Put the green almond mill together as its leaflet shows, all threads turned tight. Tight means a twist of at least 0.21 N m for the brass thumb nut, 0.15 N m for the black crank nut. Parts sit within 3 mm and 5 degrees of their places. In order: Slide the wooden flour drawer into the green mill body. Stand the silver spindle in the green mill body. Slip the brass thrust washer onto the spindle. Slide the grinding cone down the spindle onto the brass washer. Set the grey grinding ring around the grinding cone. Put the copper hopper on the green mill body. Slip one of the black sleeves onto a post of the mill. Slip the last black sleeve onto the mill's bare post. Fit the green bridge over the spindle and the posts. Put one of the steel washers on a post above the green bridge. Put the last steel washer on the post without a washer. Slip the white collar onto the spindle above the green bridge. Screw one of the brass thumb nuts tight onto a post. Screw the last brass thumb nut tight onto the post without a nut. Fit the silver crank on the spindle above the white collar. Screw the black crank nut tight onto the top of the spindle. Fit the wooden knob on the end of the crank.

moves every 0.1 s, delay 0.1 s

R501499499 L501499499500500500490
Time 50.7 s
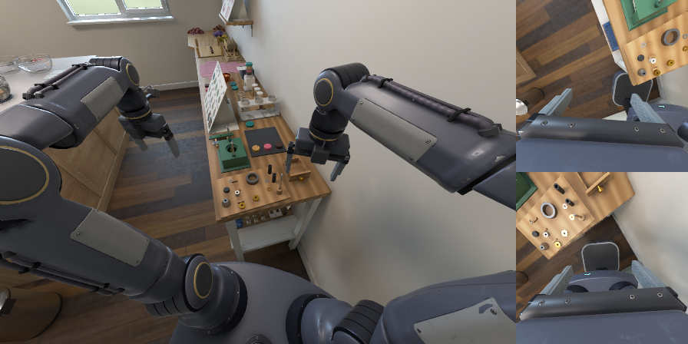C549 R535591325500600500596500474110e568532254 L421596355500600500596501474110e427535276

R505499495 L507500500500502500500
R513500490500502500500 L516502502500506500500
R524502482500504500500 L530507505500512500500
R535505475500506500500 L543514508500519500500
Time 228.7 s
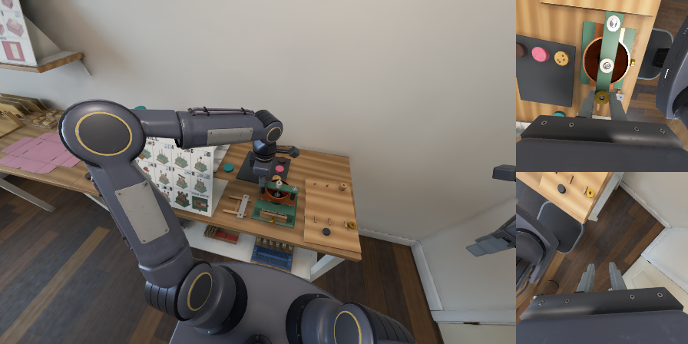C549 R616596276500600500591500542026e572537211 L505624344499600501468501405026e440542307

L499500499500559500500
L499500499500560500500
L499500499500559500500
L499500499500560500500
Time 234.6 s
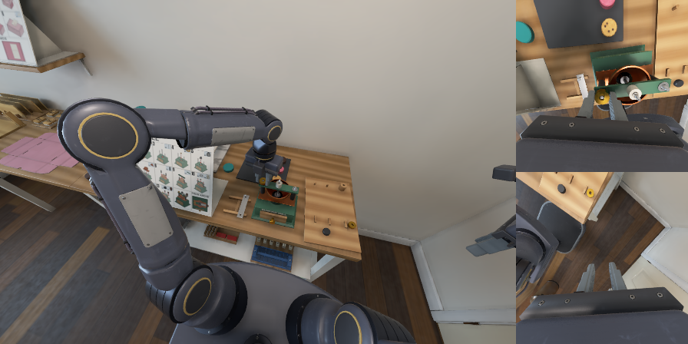C549 R616596276500600500591500542026e572537211 L505624344499600499582500443026e444539303

L500500500500561499500
L500500500500560499500
L500500500500559499500
L500500500500560500500e491507509
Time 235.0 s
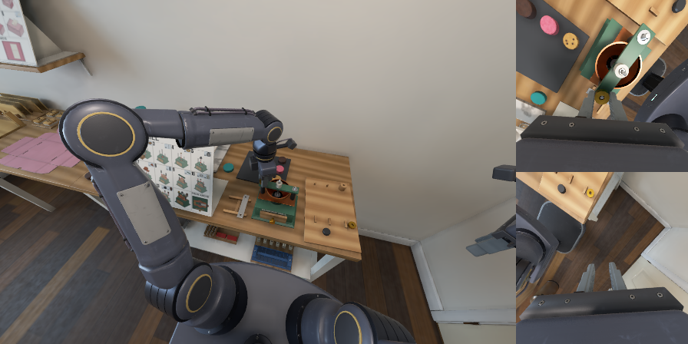C549 R616596276500600500591500542026e572537211 L505624344499600500522500402026e441541306

L500500499500559500500
L500500499500560499500
L500501499500560499500
L500501499500560500500
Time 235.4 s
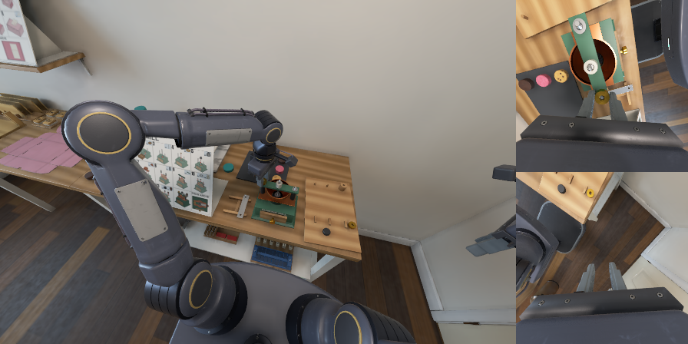C549 R616596276500600500591500542026e572537211 L505624344499600501440500420026e438543309

L500501499500560500500
L500501499500559499500
L500501499500558499500e490511512
L499501499500549499500
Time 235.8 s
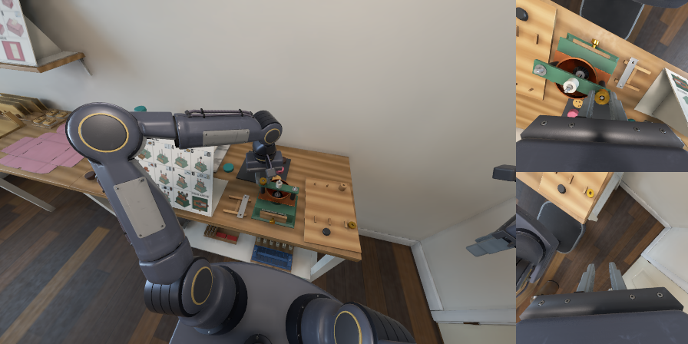C549 R616596276500600500591500542026e572537211 L505624344500600502400500504026e435547313

L499501499500538500510
L499501499500522500509
hold
hold
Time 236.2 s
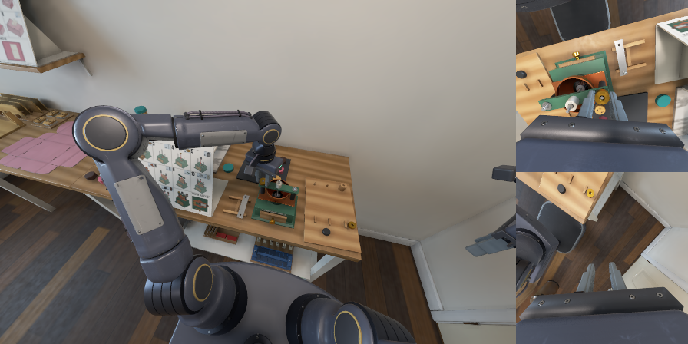C549 R616596276500600500591500542026e572537211 L505624344501600502418500557026e433550316

hold
hold
L500499499500498500500
L500499499500486500500
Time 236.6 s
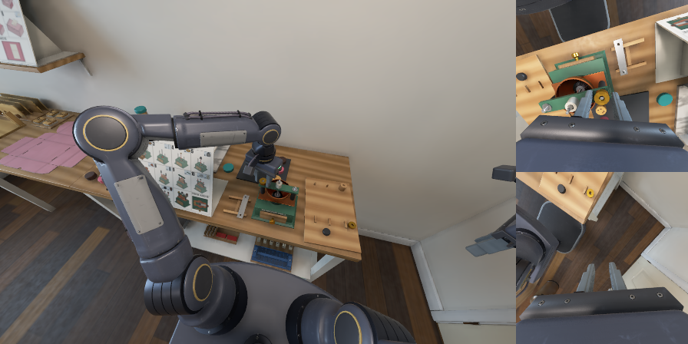C549 R616596276500600500591500542026e572537211 L505624344501600502418500557035e433550316

L499499499500471500500
L499499499500456500500
L499499499500446500500
L500499499500442500500
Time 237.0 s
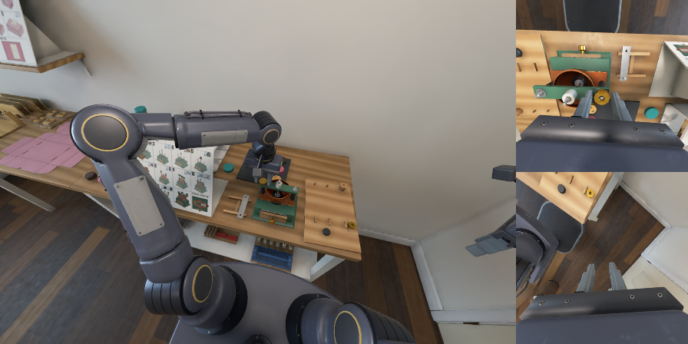C549 R616596276500600500591500542026e572537211 L505624344500600501403500523035e434548314

L500499499501440500500
L499499499501440500500
L499499499500440500500
L499499499500441500500e506496495
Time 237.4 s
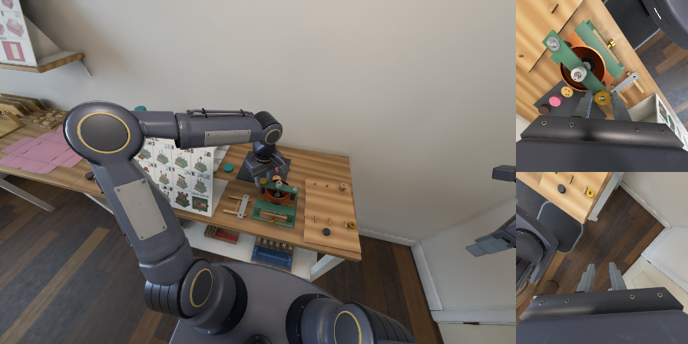C549 R616596276500600500591500542026e572537211 L505624344500600502419501442035e438544309

L500500499500440500500
L499500499500440500500
L499499499500440500500
L499499499500441500500
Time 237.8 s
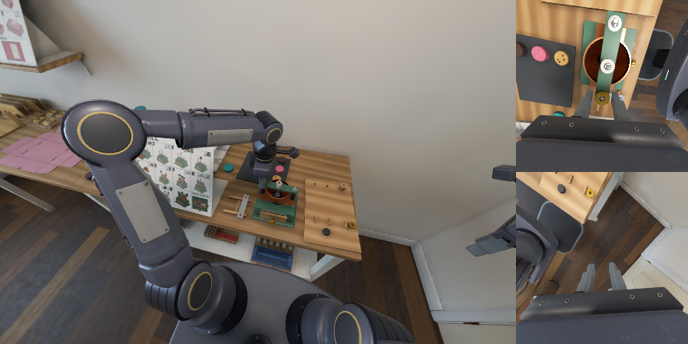C549 R616596276500600500591500542026e572537211 L505624344499600501490501400035e440542307

L500499499500441500500
L500499499500440500500
L500499499500440500500
L499499499500440500500
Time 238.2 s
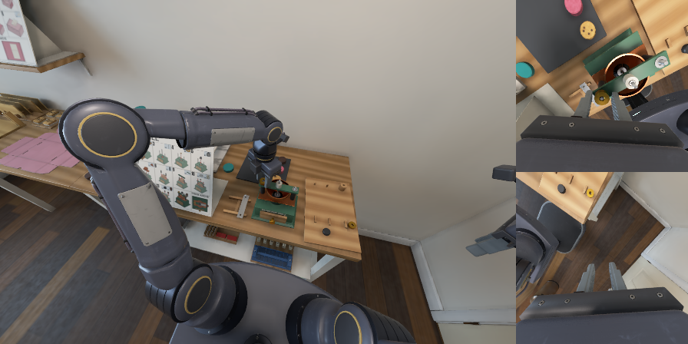C549 R616596276500600500591500542026e572537211 L505624344500600500568500427035e443539304

L499499499500441500500
L499500499500440500500
L499500499500441500500
L499499499500441500500
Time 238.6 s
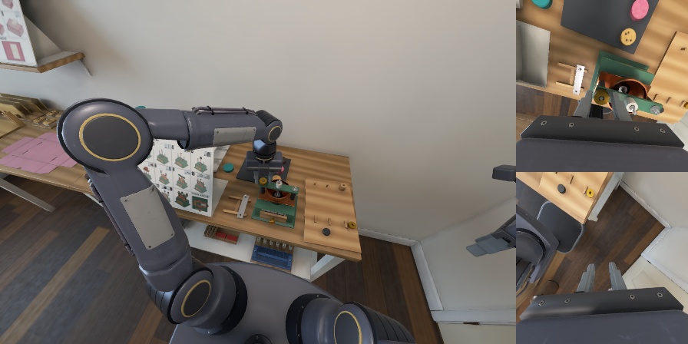C549 R616596276500600500591500542026e572537211 L505624344500600499600500505035e446538301

L499499499500441500500
L499499499500440500500e503498495
L499500499500442500500
L499500499500449500500
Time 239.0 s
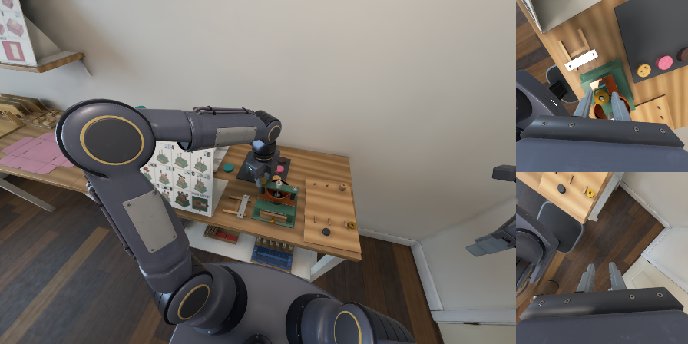C549 R616596276500600500591500542026e572537211 L505624344501600500562500578035e448536298

L500499499501461500465
L500499499501478500500
hold
hold
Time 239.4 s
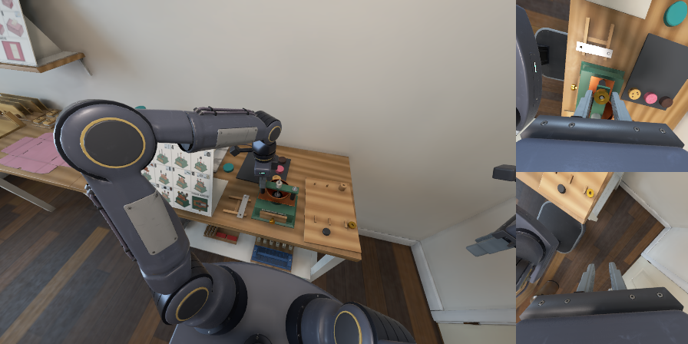C549 R616596276500600500591500542026e572537211 L505624344501600501510499599035e449535296

L499499500500500500500
hold
hold
hold
L499499500500514500500
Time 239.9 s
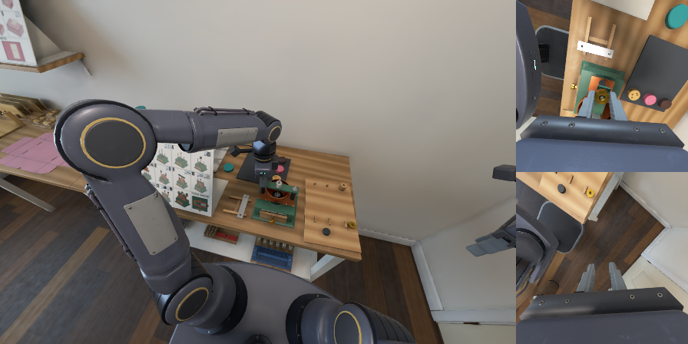C549 R616596276500600500591500542026e572537211 L505624344501600501509499600026e449535297

L499499500500530500500
L499499500500545500500
L499499500500553500500
L499499500500557500500
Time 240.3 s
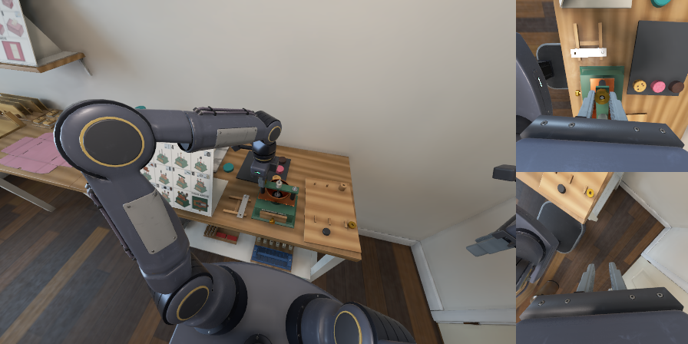C549 R616596276500600500591500542026e572537211 L505624344501600500536499593026e448536298

L499499500500558500500
L499499500500560500500
L499500500500560500500
L499500501500560500500
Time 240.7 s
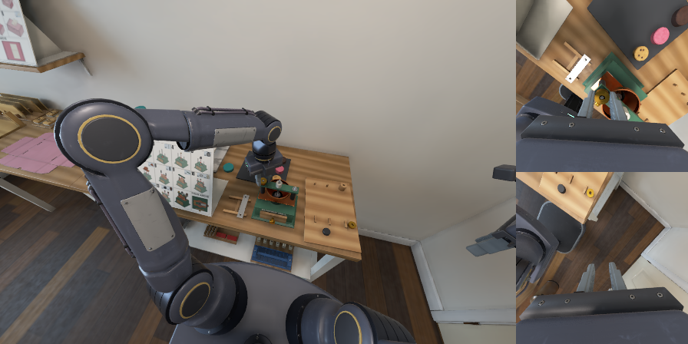C549 R616596276500600500591500542026e572537211 L505624343501600500592499539026e446537300

L499500501500559500500
L500500501500559500500e493506510
L500500501500560500500
L500500500500560500500
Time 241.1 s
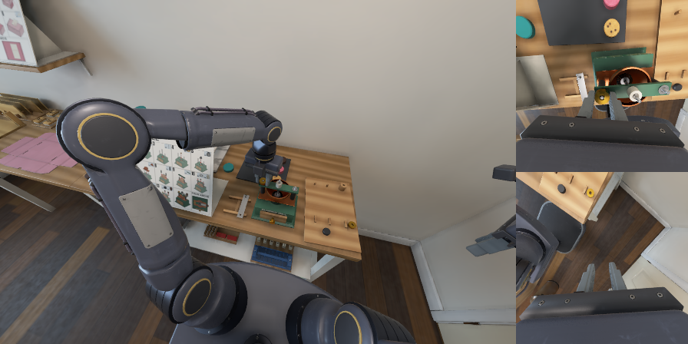C549 R616596276500600500591500542026e572537211 L505624344500600500585500448026e444539303

L500500500500559499500
L500500500500559499500
L500500500500560499500
L501500500500560500500
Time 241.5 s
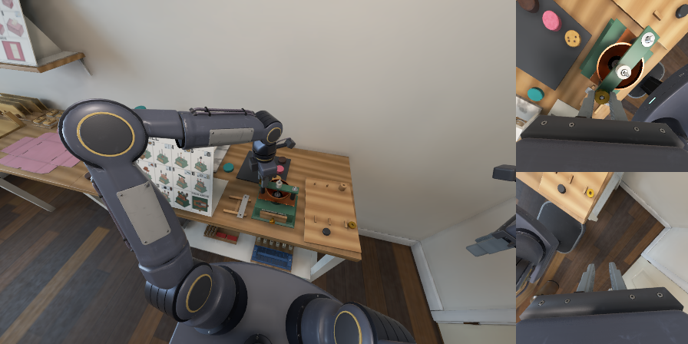C549 R616596276500600500591500542026e572537211 L505624344499600500518501402026e441541306

L501500500500559500500
L501500499500560499500
L500500499500559499500
L500500499500560499500e490509511
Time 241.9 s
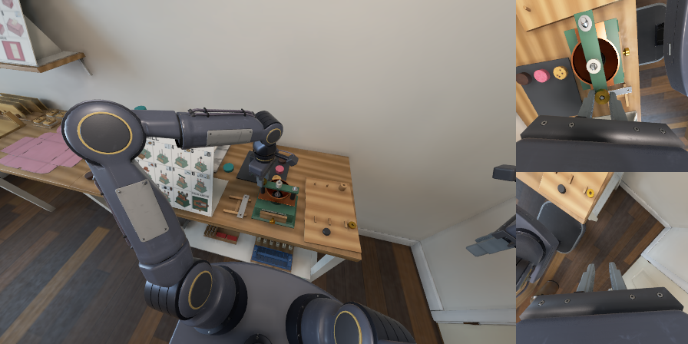C549 R616596276500600500591500542026e572537211 L505624344499600501438501421026e439543309

L500500499500557500500
L500500499500550500500
L500500499500540500500
L500500499500523500500
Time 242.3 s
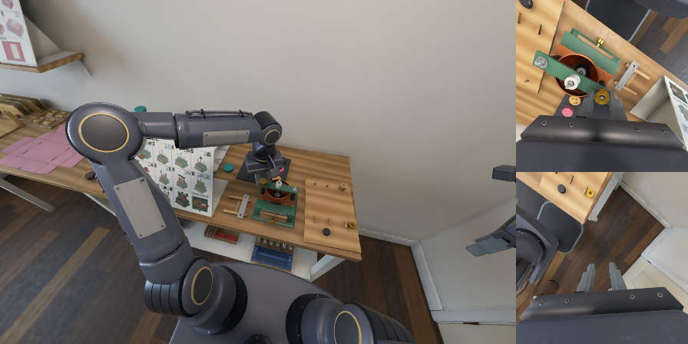C549 R616596276500600500591500542026e572537211 L505624344500600502401500489026e436546312

L500500499500510500500
hold
hold
L499500498500501500510
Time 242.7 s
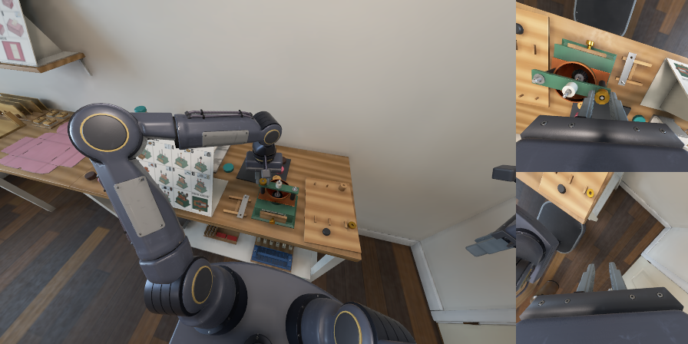C549 R616596276500600500591500542026e572537211 L505624344500600502400500508027e435547313

hold
hold
L500499499
hold
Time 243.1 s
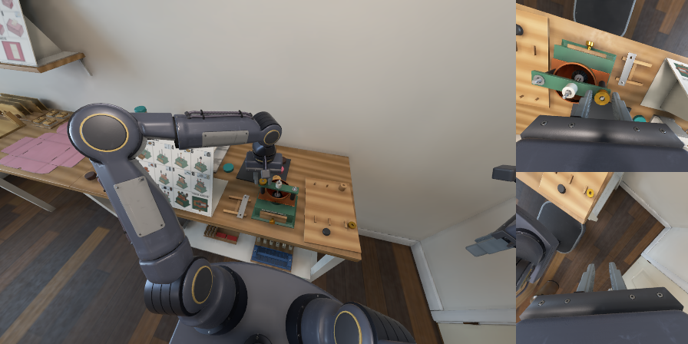C549 R616596276500600500591500542026e572537211 L505624344500600502400500509037e435547313

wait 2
L499488499
L500476499500500499503
L502468498500499499500
L506469497500498500500
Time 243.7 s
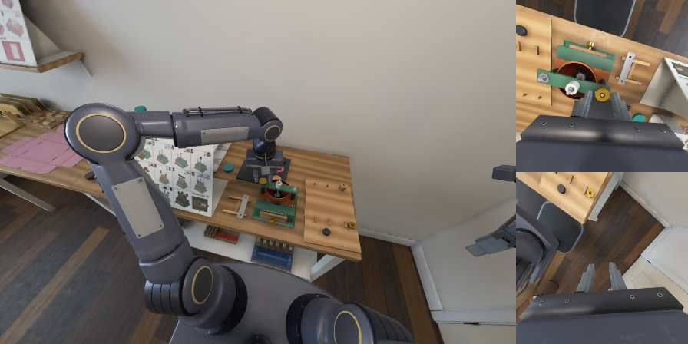C549 R616596276500600500591500542026e572537211 L505621344500600502400500509037e434546312

L517477494500493501500
L530487490500487500500
L545498486500479500500
L554505483500472501500
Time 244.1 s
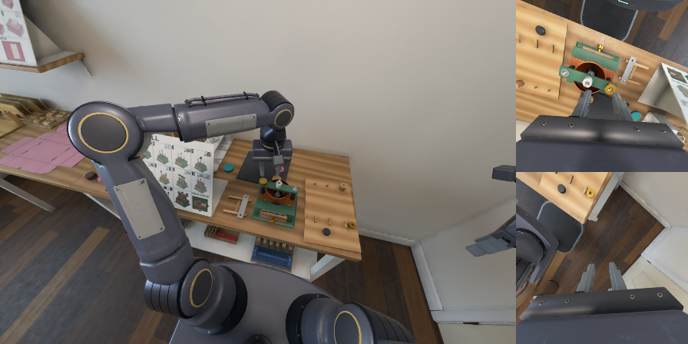C549 R616596276500600500591500542026e572537211 L510611342500600502400500502040e440545312

L558514481500467501500
L557521482500465500500
L555528482500464499500
L552530483501464499500
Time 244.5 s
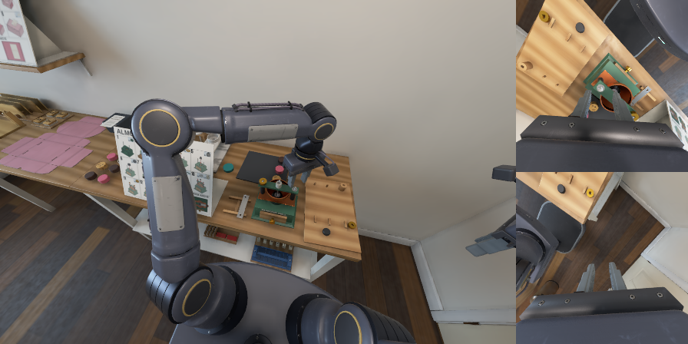C549 R616596276500600500591500542026e572537211 L535616334499600501410499456040e460548318

L551532484501465500500
L551532484500465500500e552519501
L551533484500466499500e551522498
L551532484501467499500
